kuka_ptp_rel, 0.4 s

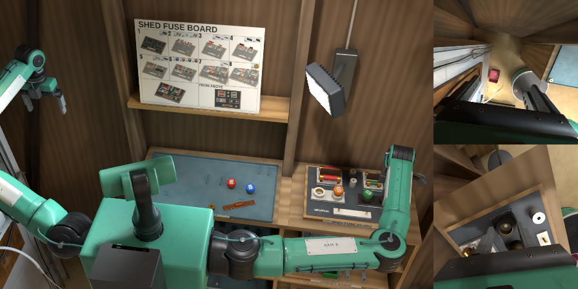R joints 88 83 -84 73 -92 94 -84, 504 -728 54, 0 0 -100, -96 27 0, 49. L joints 151 63 -125 90 115 -111 24, 499 476 342, 0 0 -100, 0 -100 0, 110. Torso joints 501. Base. Camera -673 -312 1387, 71 12 -69, 15 -99 -2

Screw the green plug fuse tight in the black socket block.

R: PTP_REL {A1 1.57, A2 -0.24, A3 2.28, A4 1.06, A5 -0.78, A6 3.76, A7 -19.08}
